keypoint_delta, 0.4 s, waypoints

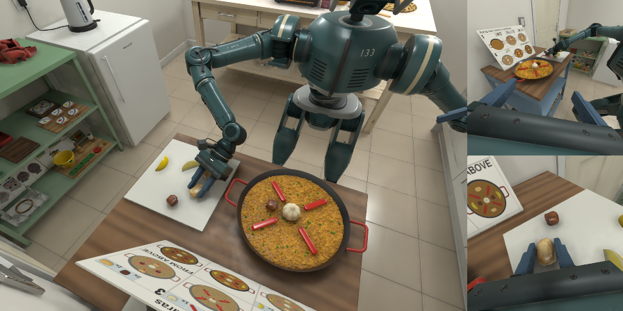R -120 634 407, -57 59 -57, -70 0 71, 36. L 572 429 452, -94 31 -10, -3 22 98, 110. Base. Camera 664, -1 76 65, 100 1 0

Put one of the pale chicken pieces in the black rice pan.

R500497500494500506506500494 B500500500
